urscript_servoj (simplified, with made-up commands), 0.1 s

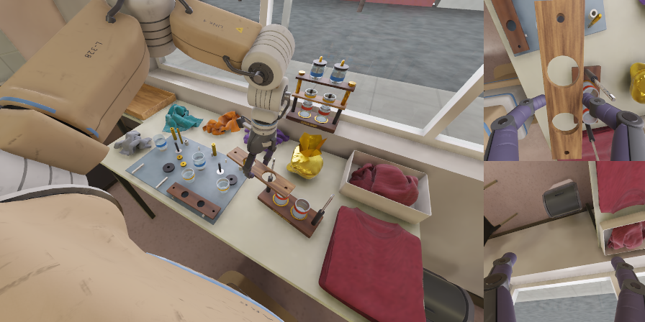R joints -25 133 37 103 -67 16 61, 461 -431 371, 40 -10 -91, 26 97 0, 126, tips 0 -74 146, 0 74 147. L joints 115 24 -115 103 -71 18 -21, 397 207 213, -1 1 -100, 99 -14 -1, 44, tips 0 30 145, 0 -30 146. Torso joints 437. Base. Head 36 48. Camera 91 46 626, 54 39 -74, 59 -81 0
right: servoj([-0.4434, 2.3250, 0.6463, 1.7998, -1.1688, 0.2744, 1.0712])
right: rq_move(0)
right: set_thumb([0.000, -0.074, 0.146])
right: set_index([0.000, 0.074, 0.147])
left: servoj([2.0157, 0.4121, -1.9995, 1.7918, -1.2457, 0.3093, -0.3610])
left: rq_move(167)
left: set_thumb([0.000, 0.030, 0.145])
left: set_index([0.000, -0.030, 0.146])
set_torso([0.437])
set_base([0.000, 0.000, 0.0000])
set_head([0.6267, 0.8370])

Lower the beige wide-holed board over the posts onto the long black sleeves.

right: servoj([-0.4436, 2.3235, 0.6461, 1.8011, -1.1680, 0.2739, 1.0712])
left: servoj([2.0479, 0.2731, -2.0128, 1.6818, -1.2098, 0.3855, -0.3075])
left: rq_move(197)
left: set_thumb([0.000, 0.009, 0.139])
left: set_index([0.000, 0.000, 0.135])
set_base([0.000, 0.000, -0.0002])
set_head([0.6256, 0.8370])
